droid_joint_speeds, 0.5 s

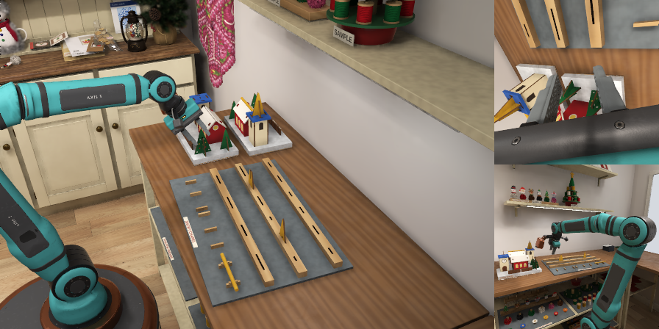R joints 5 -22 120 -7 52 -75, 540 -63 165, 49 -14 -86, -82 25 -51, 41. Base. Camera -140 -1181 893, 51 66 -54, 78 -62 -2

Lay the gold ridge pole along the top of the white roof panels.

[0.64, 0.03, -0.02, 0.33, 0.25, -0.73, 0.70, 0.000, 0.000, 0.000]
